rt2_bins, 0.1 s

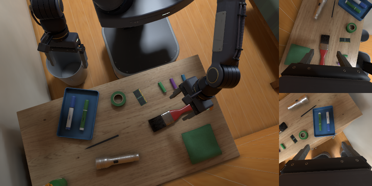R 338 -381 948, 41 -9 -91, -42 -91 -9, 110. L 605 -59 919, 9 -44 -89, -98 -18 -1, 78. Camera 701 -241 1740, -22 8 -97, 32 95 0

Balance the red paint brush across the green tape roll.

0 128 128 128 128 128 128 2 130 125 117 134 129 127 75
